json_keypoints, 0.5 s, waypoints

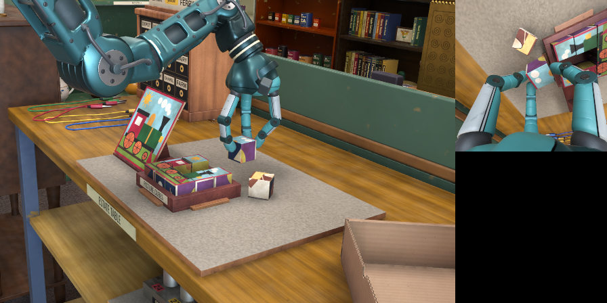R 510 205 102, 1 -1 -100, -84 54 -1, 32, tips 0 -14 152, 38 22 153, -12 7 153. Base. Camera 241 -718 406, 23 92 -33, 97 -22 4
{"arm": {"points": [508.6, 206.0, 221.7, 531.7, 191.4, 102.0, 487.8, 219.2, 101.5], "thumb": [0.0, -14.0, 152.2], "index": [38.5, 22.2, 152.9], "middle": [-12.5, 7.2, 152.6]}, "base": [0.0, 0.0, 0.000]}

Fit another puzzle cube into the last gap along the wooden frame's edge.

{"arm": {"points": [445.4, 210.5, 219.3, 460.2, 197.5, 99.4, 431.1, 220.9, 99.1], "thumb": [0.0, -12.5, 151.7], "index": [33.3, 18.7, 151.9], "middle": [-11.9, 6.7, 152.0]}}
